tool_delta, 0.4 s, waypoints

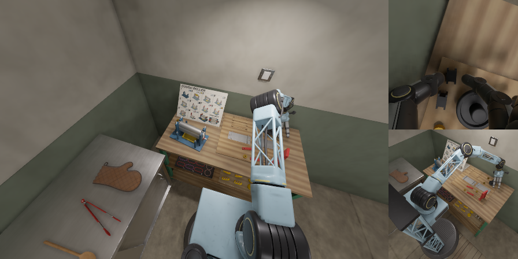R 742 861 726, 30 95 -1, -5 1 -100, 31, tips 0 -29 176, 30 125 157, 0 26 178, -30 123 158. Base. Head 17 52. Camera 1775, 1 79 62, 100 -1 0

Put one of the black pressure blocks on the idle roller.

R495500517t500500500i500500500m500500500r500502498 E499500
